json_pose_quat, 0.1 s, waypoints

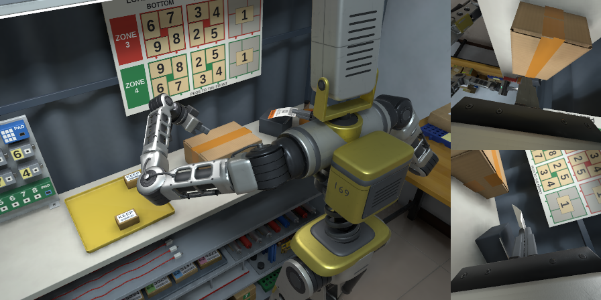R 470 -254 146, 84 54 3, 0 -6 100, 0. L 485 150 202, 1 -70 -71, 100 2 0, 0. Base. Camera -469 646 890, 69 -42 -59, -53 -84 -3
{"right": {"position": [0.470, -0.254, 0.146], "rotation": [0.330, 0.350, 0.601, 0.638], "gripper": 0.000}, "left": {"position": [0.485, 0.150, 0.202], "rotation": [0.271, 0.648, 0.659, -0.268], "gripper": 0.000}, "base": [0.000, 0.000, 0.000]}

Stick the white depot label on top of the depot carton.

{"right": {"position": [0.480, -0.170, 0.159], "rotation": [0.218, 0.247, 0.653, 0.682]}}
